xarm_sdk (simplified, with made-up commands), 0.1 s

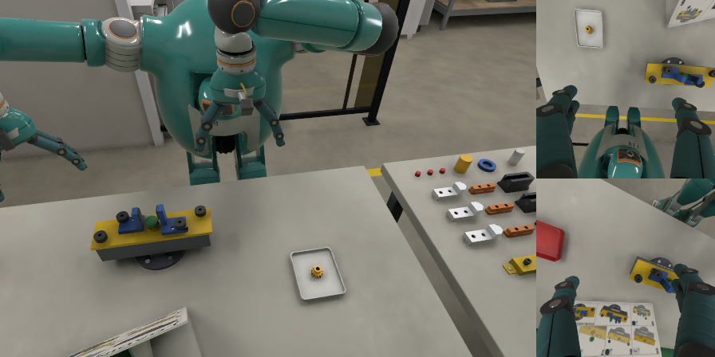R 400 -381 1084, -1 8 -100, -40 91 8, 126, tips 0 -75 146, 12 74 147, -12 74 147. L 440 4 1153, 0 0 -100, 0 -100 0, 126, tips 0 75 145, 12 -74 147, -12 -74 147. Base. Camera 939 -50 1548, -69 15 -70, 20 98 2
right.set_servo_cartesian([400.3, -380.8, 1084.4, 175.6, 1.2, -156.2])
right.set_gripper_position(850)
right.move_thumb(0.0, -74.9, 145.6)
right.move_index(11.5, 73.7, 146.7)
right.move_middle(-11.5, 73.7, 146.7)
left.set_servo_cartesian([440.4, 4.2, 1153.2, 179.9, 0.1, 0.2])
left.set_gripper_position(850)
left.move_thumb(0.0, 75.1, 145.4)
left.move_index(11.5, -74.0, 146.6)
left.move_middle(-11.5, -74.0, 146.6)
base.move(0.0, 0.0, 0.0)

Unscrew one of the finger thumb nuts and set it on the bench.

right.set_servo_cartesian([411.9, -365.8, 1076.4, 178.5, 0.6, -151.7])
right.move_index(11.5, 73.6, 146.8)
right.move_middle(-11.5, 73.6, 146.8)
left.set_servo_cartesian([440.0, 4.2, 1153.6, 179.8, 0.1, 0.1])
